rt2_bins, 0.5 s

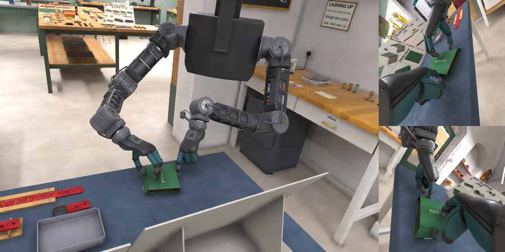R 620 -147 913, 13 30 -95, 9 95 31, 39, tips 19 23 124, 21 77 125, 4 77 125, -13 78 122. L 512 -27 891, 7 19 -98, -96 27 -1, 0, tips 33 -78 94, 28 -109 121, 5 -40 64, -10 -38 59. Base. Camera 1342 63 1471, -89 -12 -45, -18 98 11

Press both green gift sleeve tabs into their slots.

0 129 126 123 132 130 128 151 125 123 128 128 128 128 128 128 128 128 128 128 128 128 128 128 128 128 255 128 128 128 128 128 128 128 128 128 128 128 128 128 128 128
